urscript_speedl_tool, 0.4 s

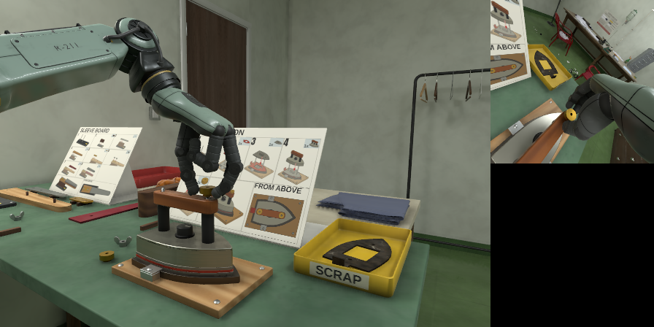R -64 99 519, -1 100 0, 97 0 -26, 27, tips 19 32 149, 31 78 150, 8 78 150, -13 51 68. Base. Camera 1108, 0 12 99, 100 0 0

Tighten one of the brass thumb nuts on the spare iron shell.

speedl(in_tool([-0.001, 0.000, 0.001, 0.00, -0.01, -1.39]), a=5)
rq_move(153)
set_thumb([0.002, -0.009, 0.000])
set_index([0.000, 0.012, 0.000])
set_middle([0.000, 0.014, -0.001])
set_ring([0.000, -0.001, 0.019])
set_base([0.000, 0.000, 0.000])
